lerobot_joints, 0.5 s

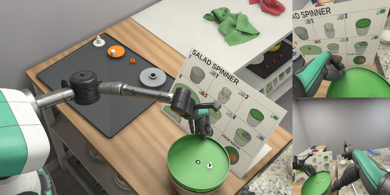R joints 21 62 26 119 -94 65 -136, 481 -305 1242, 38 69 -62, 92 -20 34, 96, tips 15 -12 123, 21 106 124, 4 106 125, -13 107 122, -28 104 102. L joints 87 12 -71 65 54 -83 97, 651 -9 1017, 2 -44 -90, -76 -59 27, 0, tips 16 -41 124, 22 -52 126, 4 -52 125, -12 -47 121, -28 -49 109. Torso joints 270. Base. Camera 149 -546 2035, 30 58 -76, 90 -44 1
{"right_j1.pos": 20.8, "right_j2.pos": 61.6, "right_j3.pos": 25.6, "right_j4.pos": 118.9, "right_j5.pos": -94.2, "right_j6.pos": 65.4, "right_j7.pos": -136.1, "right_grip.pos": 100, "right_thumb_x.pos": 15.0, "right_thumb_y.pos": -12.0, "right_thumb_z.pos": 123.1, "right_index_x.pos": 21.1, "right_index_y.pos": 105.6, "right_index_z.pos": 124.2, "right_middle_x.pos": 3.9, "right_middle_y.pos": 106.3, "right_middle_z.pos": 125.3, "right_ring_x.pos": -12.5, "right_ring_y.pos": 106.7, "right_ring_z.pos": 121.6, "right_little_x.pos": -28.1, "right_little_y.pos": 104.4, "right_little_z.pos": 102.2, "left_j1.pos": 87.2, "left_j2.pos": 12.2, "left_j3.pos": -71.2, "left_j4.pos": 65.1, "left_j5.pos": 53.6, "left_j6.pos": -83.1, "left_j7.pos": 96.5, "left_grip.pos": 0, "left_thumb_x.pos": 15.8, "left_thumb_y.pos": -40.7, "left_thumb_z.pos": 124.0, "left_index_x.pos": 21.8, "left_index_y.pos": -51.6, "left_index_z.pos": 125.9, "left_middle_x.pos": 4.2, "left_middle_y.pos": -52.3, "left_middle_z.pos": 124.8, "left_ring_x.pos": -12.1, "left_ring_y.pos": -47.2, "left_ring_z.pos": 121.4, "left_little_x.pos": -27.6, "left_little_y.pos": -48.6, "left_little_z.pos": 109.4, "t1.pos": 270.0, "forward.pos": 0.0, "left.pos": 0.0, "turn_left.pos": 0.0}

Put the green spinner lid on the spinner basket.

{"right_j1.pos": 20.7, "right_j2.pos": 61.6, "right_j3.pos": 25.7, "right_j4.pos": 118.9, "right_j5.pos": -94.2, "right_j6.pos": 65.4, "right_j7.pos": -136.1, "right_grip.pos": 100, "right_thumb_x.pos": 14.9, "right_thumb_y.pos": -12.0, "right_thumb_z.pos": 123.1, "right_index_x.pos": 21.1, "right_index_y.pos": 105.6, "right_index_z.pos": 124.3, "right_middle_x.pos": 3.9, "right_middle_y.pos": 106.3, "right_middle_z.pos": 125.3, "right_ring_x.pos": -12.6, "right_ring_y.pos": 106.7, "right_ring_z.pos": 121.6, "right_little_x.pos": -28.1, "right_little_y.pos": 104.3, "right_little_z.pos": 102.2, "left_j1.pos": 86.0, "left_j2.pos": 12.3, "left_j3.pos": -71.4, "left_j4.pos": 65.2, "left_j5.pos": 53.1, "left_j6.pos": -82.1, "left_j7.pos": 96.8, "left_grip.pos": 0, "left_thumb_x.pos": 20.6, "left_thumb_y.pos": -80.7, "left_thumb_z.pos": 99.5, "left_index_x.pos": 17.9, "left_index_y.pos": -25.7, "left_index_z.pos": 111.9, "left_middle_x.pos": 4.7, "left_middle_y.pos": -42.3, "left_middle_z.pos": 119.2, "left_ring_x.pos": -10.9, "left_ring_y.pos": -41.3, "left_ring_z.pos": 118.5, "left_little_x.pos": -27.5, "left_little_y.pos": -48.5, "left_little_z.pos": 109.4, "t1.pos": 270.0, "forward.pos": 0.0, "left.pos": 0.0, "turn_left.pos": 0.0}
